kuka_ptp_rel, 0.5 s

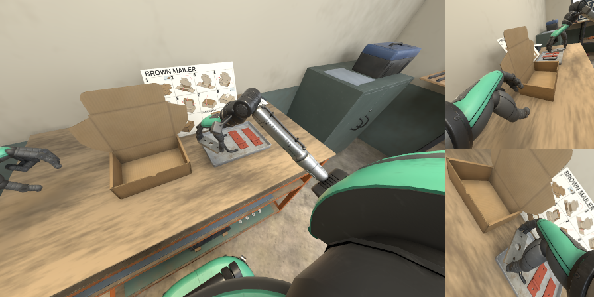R joints 26 41 -14 122 47 -84 7, 482 -199 122, 0 -1 -100, 89 46 0, 84, tips 15 -2 125, 24 97 126, 6 97 125, -10 42 56, -22 42 51. L joints 46 56 -32 79 121 -72 -45, 528 256 142, -15 -53 -84, -62 71 -34, 48, tips 15 -15 124, 24 -78 125, 6 -78 125, -9 -40 66, -21 -39 59. Torso joints 233. Base. Head -28 40. Camera 134 -40 504, 59 -35 -73, -46 -89 6

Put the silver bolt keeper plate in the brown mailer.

R: PTP_REL {A1 18.32, A2 -10.58, A3 -12.77, A4 -11.07, A5 13.05, A6 -5.12, A7 -20.17}
R: GRIP(69.1)
L: PTP_REL {A1 -0.05, A2 0.08, A3 0.02, A4 0.19, A5 0.00, A6 0.09, A7 0.09}
L: GRIP(48.1)
